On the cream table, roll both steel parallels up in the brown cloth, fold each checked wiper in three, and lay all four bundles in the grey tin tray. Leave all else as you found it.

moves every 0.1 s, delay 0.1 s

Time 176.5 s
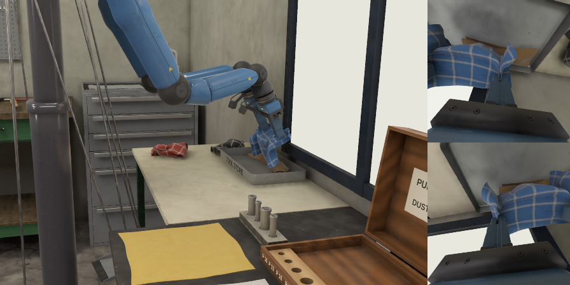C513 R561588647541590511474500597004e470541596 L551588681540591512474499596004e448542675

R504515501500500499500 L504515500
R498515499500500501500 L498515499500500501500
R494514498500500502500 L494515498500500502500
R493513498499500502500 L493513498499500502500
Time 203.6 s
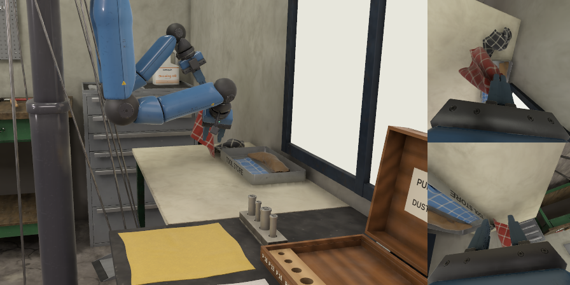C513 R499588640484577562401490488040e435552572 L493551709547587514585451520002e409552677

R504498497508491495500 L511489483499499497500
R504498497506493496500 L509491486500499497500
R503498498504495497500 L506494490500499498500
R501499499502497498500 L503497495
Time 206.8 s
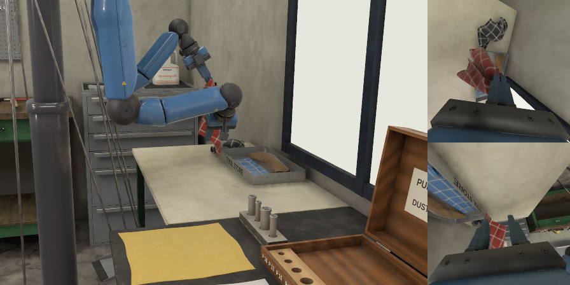C513 R501587638482571568403500474040e436552572 L498547701551585514582447522002e412552677

hold
hold
hold
hold
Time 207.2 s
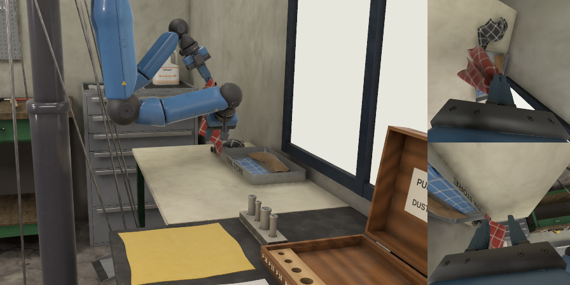C513 R501587638482571568403500474040e436552572 L498547701551585514582447522002e412552677

hold
hold
hold
hold
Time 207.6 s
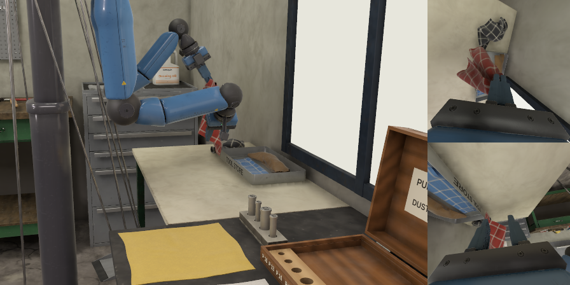C513 R501587638482571568403500474040e436552572 L498547701551585514582447522002e412552677

R500500497499502501500 L501499498498497499500
R501500495497504502500 L502498496497494499500
R501500493496505502500 L502497495496492499500
R501500491496506502500 L503497494495491498500
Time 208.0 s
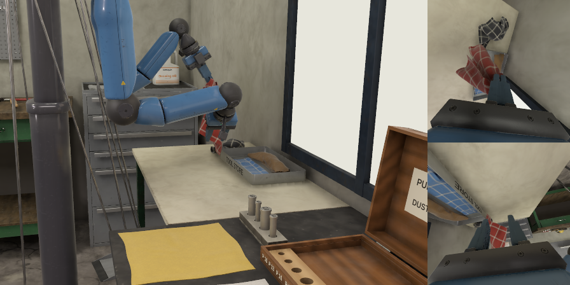C513 R501587637483572567402497478040e436552572 L499546699551585514580447529002e413552677

R502500490496507503500 L503497493494490497500
R502501489495508503500 L503496493493489497500
R502501488494508503500 L504496493493489498500
R501500488494508503500 L504496492492488498500
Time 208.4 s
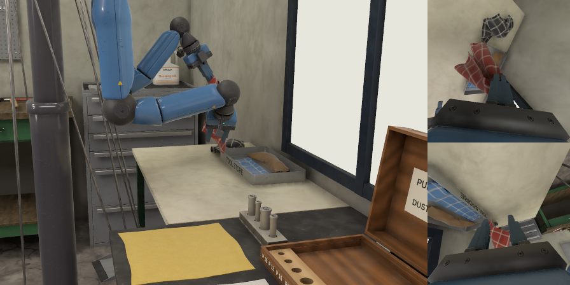C513 R502588632487576564401492490040e434552571 L500545696552585514572448546002e414552677

R502501488494509503500 L505496492492487497500
R502501487494510504500 L505496491492486497500
R502500487493510504500 L504496490491486497500
R502500487493510503500 L504496490491486497500
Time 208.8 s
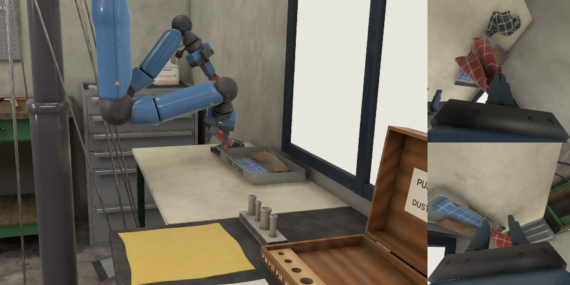C513 R503588627491580559401486503040e432552571 L502543693552584514560452564002e417551677

R501501487493510504500 L504497491491485497500
R501501487493510504500 L505497491491485497500
R501500488494509503500 L505497490491486497500
R501500488494509503500 L504497490492486497500
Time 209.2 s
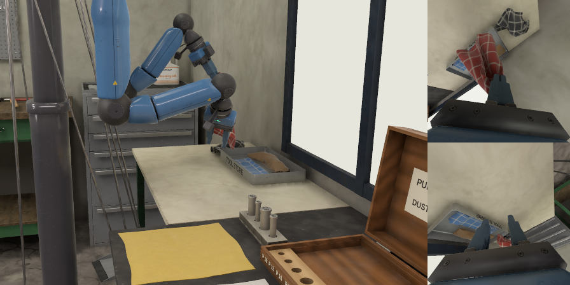C513 R503588620495586550404481522040e430552571 L504542688552584514539462584002e419551677

R501501489494509504500 L503498490492486497500
R501501491494509504500 L503499490492487497500
R501500492495508503500 L503499490492487497500
R500500493496508502500 L503499491492487497500
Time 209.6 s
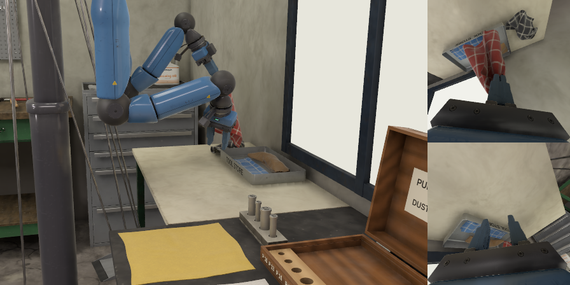C513 R503589616496590543410478537040e430552571 L505541684552584514519472594002e420551676

R500501493496509501500 L503500490492487497500
R500502493496509501500 L502501489491487498500
R500502493496510502500 L502501488491486498500
R500502493496510502500 L502501487491486497500
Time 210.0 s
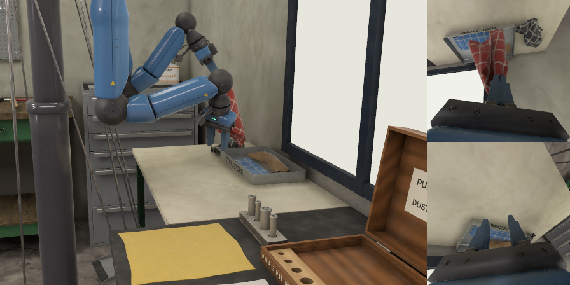C513 R503589612499592538416479550040e429552570 L506541679552584514498484599002e421551675

R500502493496510502500 L502501487491486497500
R500503493496510502500 L502501487490485497500
R500503494496509501500 L502501487490485497500
R500503494496509501500 L502501487491485497500
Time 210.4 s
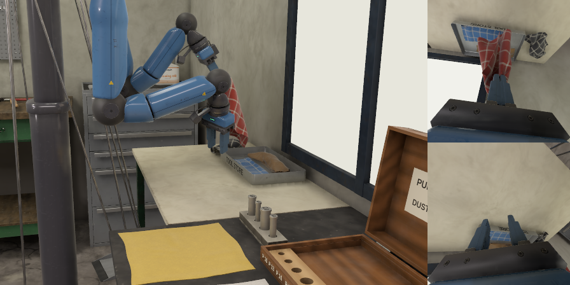C513 R503591609502595532426480564040e427552570 L507542673552584514475499597002e422551673

R500503494497510502500 L502501487491485497500
R500503493497510502500 L502501486491486497500
R500504494496509502500 L502501487491486497500
R500504495496509501500 L502501488491486497500
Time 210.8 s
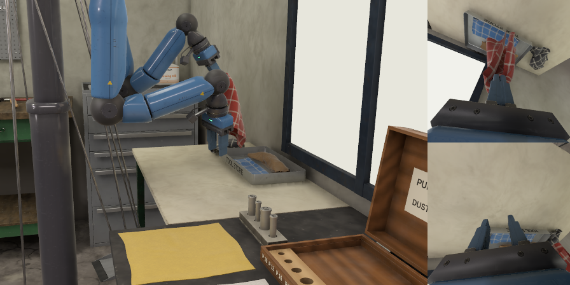C513 R503592607504596527437481575040e426552569 L508543667552584514454514588002e423550672

R500503495497508501500 L501502488492487497500
R499503495497507501500 L501502489493488498500
R499503495497507501500 L501501490493489498500
R500502496498507501500 L501501490493490498500
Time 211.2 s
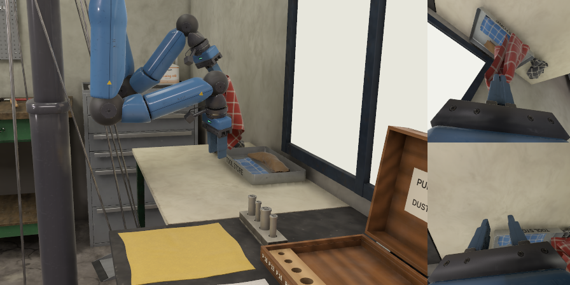C513 R503594604505598521447484583040e425552569 L508543662552584514439525575002e423550670

R500502497498506501500 L501501491494491498500
R500502497498505501500 L501501492495492498500
R500501497498504501500 L501501494496493499500
R500501498499504501500 L500500496497495499500
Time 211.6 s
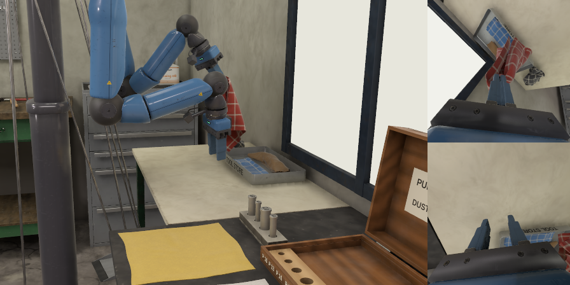C513 R503595603505598518455486588040e425552569 L509544658553584514430533563002e423550669

L500500497498497499500
hold
hold
hold
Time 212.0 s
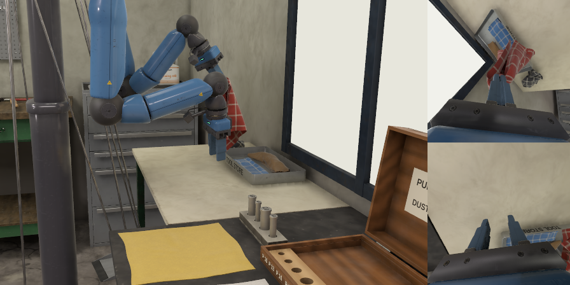C513 R503595602504598517458486590040e425552569 L509544657553584514428535560002e424550669

hold
hold
hold
hold
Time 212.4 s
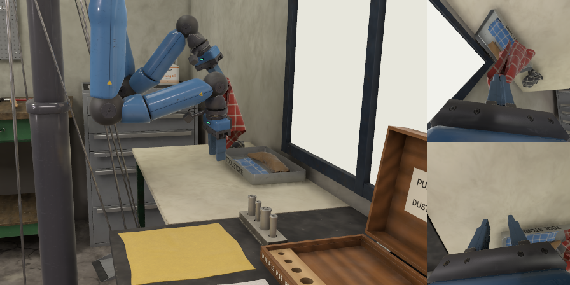C513 R503595602504598517458486589040e425552569 L509544657553584514428535560002e424550669

hold
hold
hold
hold
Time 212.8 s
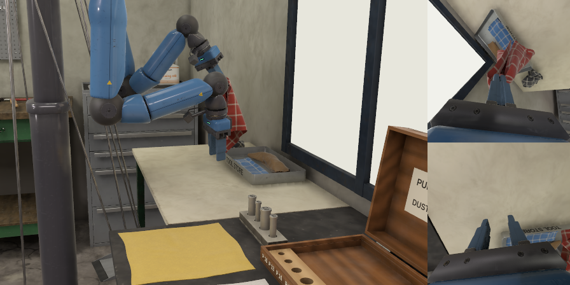C513 R503595602504598517458486589040e425552569 L509544657553584514428535560002e424550669

hold
hold
hold
hold
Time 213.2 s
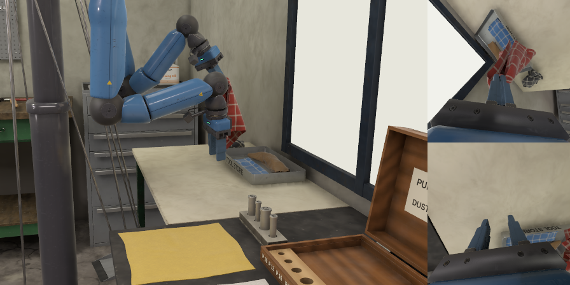C513 R503595602504598517458486589040e425552569 L509544657553584514428535560002e424550669

hold
hold
hold
hold
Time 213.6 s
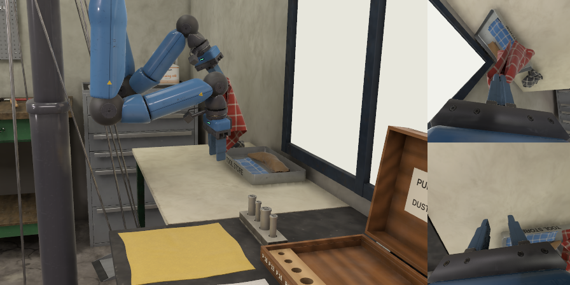C513 R503595602504598517458486589040e425552569 L509544657553584514428535560002e424550669

hold
hold
hold
hold
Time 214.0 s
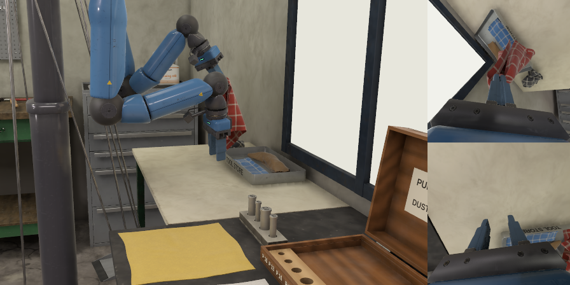C513 R503595602504598517458486589040e425552569 L509544657553584514428535560002e424550669

hold
hold
R499498503502501497486
R498497507504502493500
R498496510506503491500
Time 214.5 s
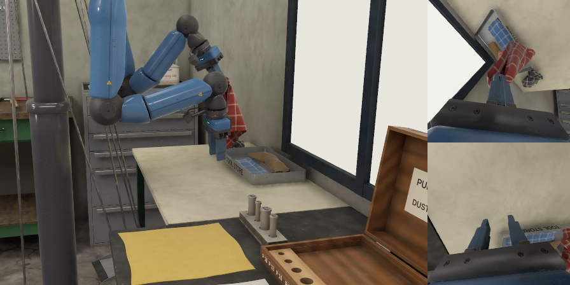C513 R503595603505598518458486590040e424552568 L509544657553584514428535560002e424550669

R497494511507504490500
R497493513508504488500
R497493514510504487500
R497492515511504486500
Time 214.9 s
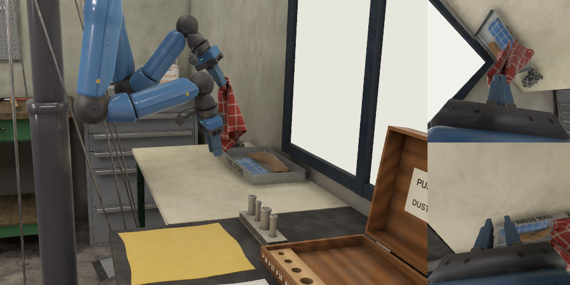C513 R502592608523594527460484590026e415550564 L509544657553584514428535560002e424550669

R497492516510505486500
R497492516510505485500
R497492516511505485500
R497493516511505486500
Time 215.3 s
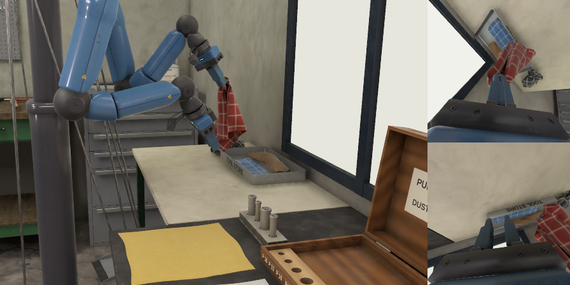C513 R501589614542583536462480590026e404546556 L509544657553584514428535560002e424550669

R497494516509505486500
R498494517507504485500
R500493518506503485500
R501494519504503484500
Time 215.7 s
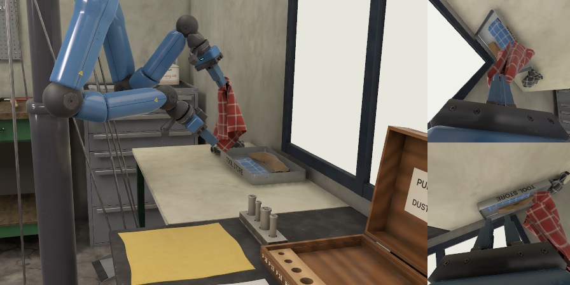C513 R500586623565563543464476590026e404542544 L509544657553584514428535560002e424550669

R502494521503504483500
R504494522504504483500
R505493523504504483500
R504493522504503484500
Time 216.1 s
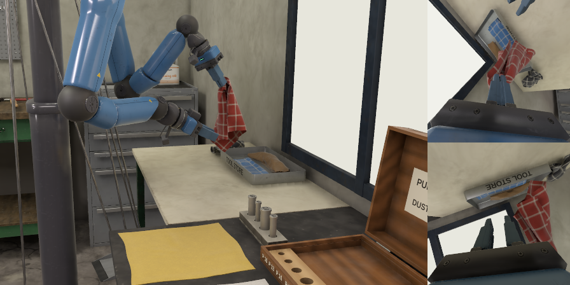C513 R501584630578546542463480591026e415544539 L509544657553584514428535560002e424550669

R504493520503503485500
R503494515502503488500
R502495512502502491500
R501497507502501495500
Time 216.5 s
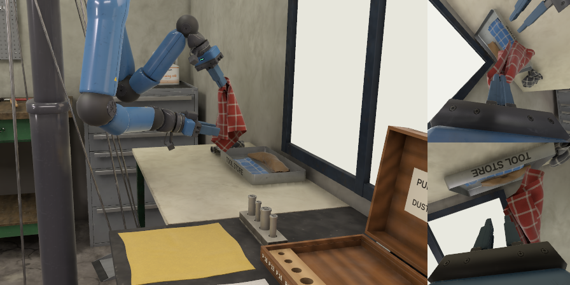C513 R503581640589522539463486592026e424548545 L509544657553584514428535560002e424550669

hold
hold
hold
hold
R502500500502497501500
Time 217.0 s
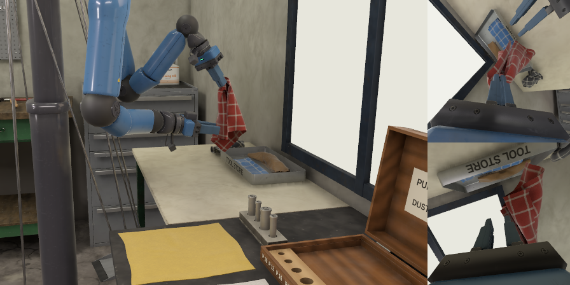C513 R503580642591518539464486592026e426548547 L509544657553584514428535560002e424550669

R503500500505495503500
R503501499507493505500
R503501499508491506500
R504500499509490507500
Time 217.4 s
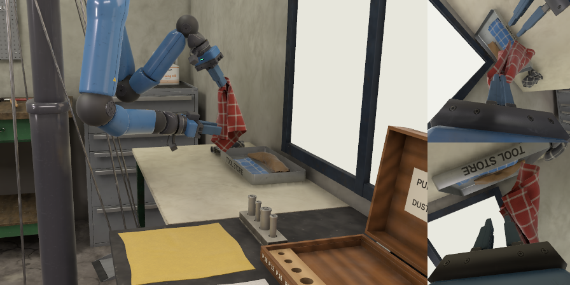C513 R505581642587519546458478588026e422547545 L509544657553584514428535560002e424550669

R504499499510490508500
R504499499511489508500
R504499500511489508500
R503502500508490507500
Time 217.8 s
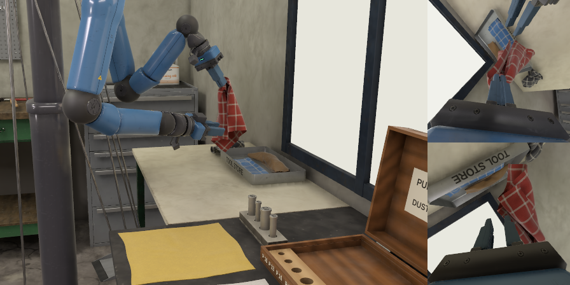C513 R506581642578519560450463578026e413546546 L509544657553584514428535560002e424550669

R503500501508492505500
R504499501508493505500
R504499501507492505500
R504499502507492505500
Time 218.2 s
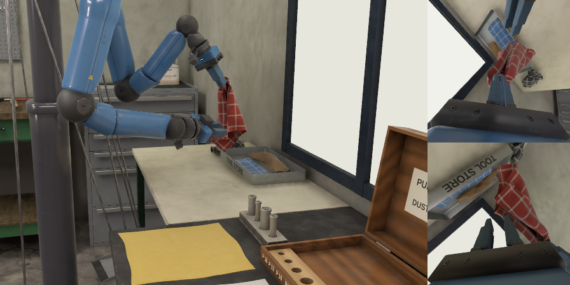C513 R508581642566516574444446562026e409547553 L509544657553584514428535560002e424550669

R504500504507492506500
R504501506505492507500
R504501508504493507500
R504502509503495506500
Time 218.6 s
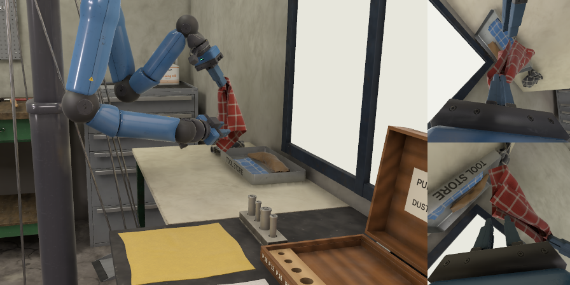C513 R510581643555514583442435549026e411548559 L509544657553584514428535560002e424550669

R505501509501497503500
R505501508500498501500
R504501508
R504501508
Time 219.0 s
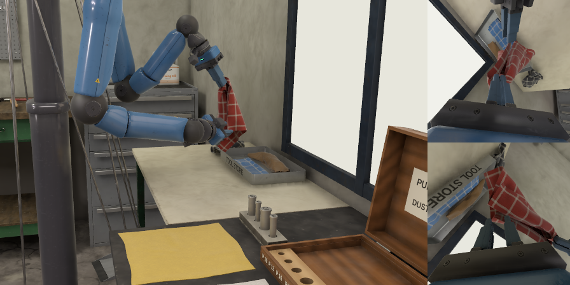C513 R512581647549514586443430544026e415550562 L509544657553584514428535560002e424550669

R504501508
R503501508
R503500506
R502500504
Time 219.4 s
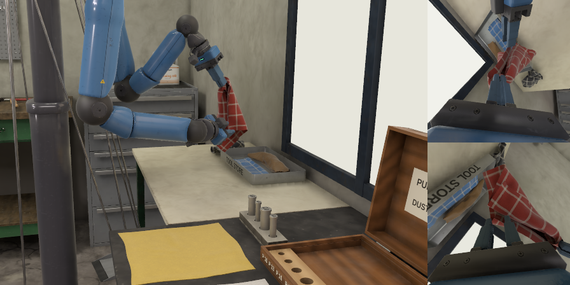C513 R514582651549514586443430544026e419550563 L509544657553584514428535560002e424550669

R501501502
R500500501
hold
hold
hold
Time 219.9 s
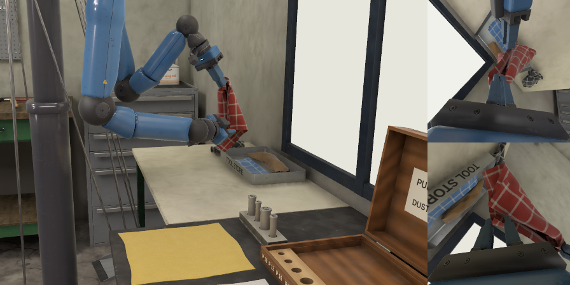C513 R515582652549514586443431544026e420551563 L509544657553584514428535560002e424550669

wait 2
R498500497498500496500
R497499495496499492500
R496498493494498488500
R495498492493498486500
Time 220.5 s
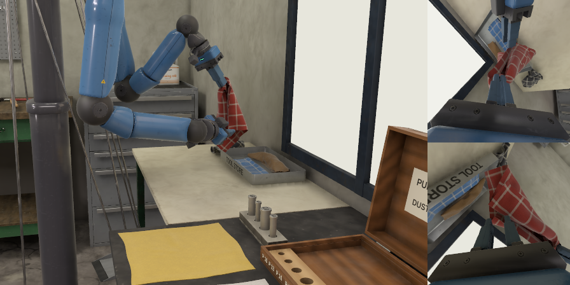C513 R514582651549514586439435546026e419550563 L509544657553584514428535560002e424550669

R496499493493498486500
R497499494493498485500
R498499496493498485500
R499499498493498486500
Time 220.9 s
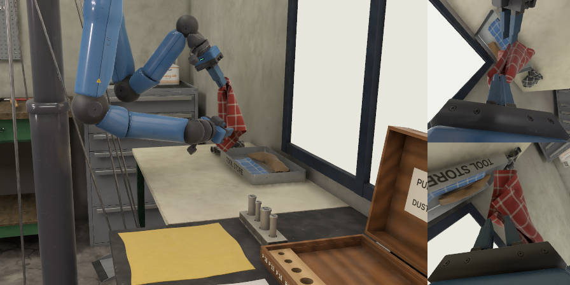C513 R512581648549513586425456550026e416550562 L509544657553584514428535560002e424550669

R499500499492498486500
R499500499492497486500
R499500499493497486500
R500500499494498487500
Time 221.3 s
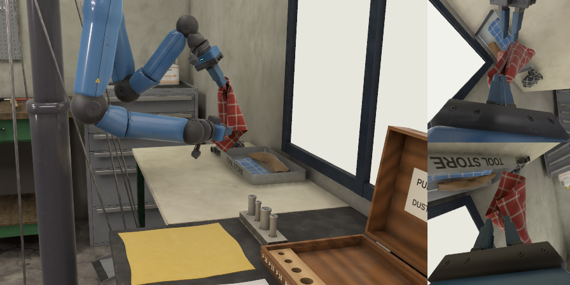C513 R512581647549514586415483551026e415550562 L509544657553584514428535560002e424550669

R500500499495499490500
R500500499496499493500
R500500500497499496500
R500499500
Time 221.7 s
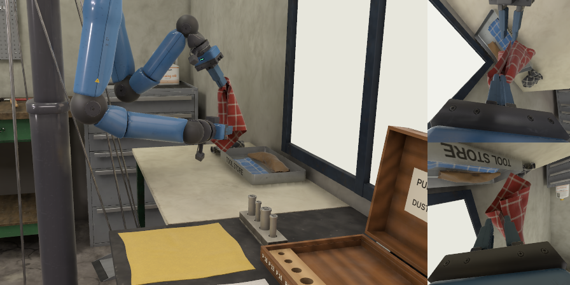C513 R512582646549514586413499550026e415550562 L509544657553584514428535560002e424550669

hold
hold
R501500503
R503501507
R504501510
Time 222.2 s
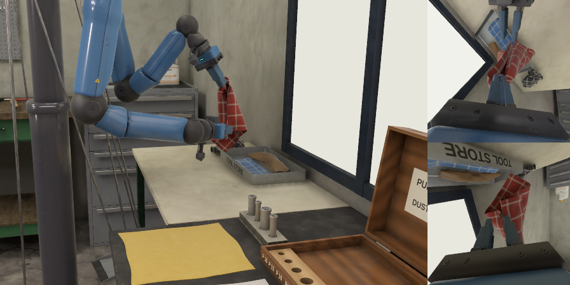C513 R512581647549514586413500549026e415550562 L509544657553584514428535560002e424550669

R504501511
R504501509
R503501507
R501500504
